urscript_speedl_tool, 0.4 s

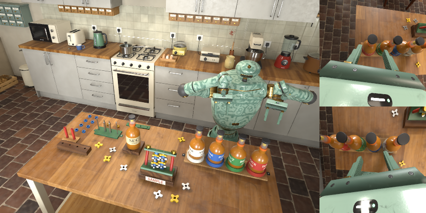R 396 752 1097, -2 91 -41, -100 -1 2, 60. L 677 749 1020, -30 76 -58, -89 0 45, 60. Base. Camera 1106, 1 54 84, 100 -2 0

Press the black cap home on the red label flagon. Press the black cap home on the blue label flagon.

speedl(in_tool([-0.004, 0.002, -0.002, 0.00, 0.00, 0.00]), a=5) # right
rq_move(115) # right
speedl(in_tool([-0.001, 0.000, -0.005, 0.01, -0.01, 0.00]), a=5) # left
rq_move(115) # left
set_base([0.000, 0.000, 0.000])
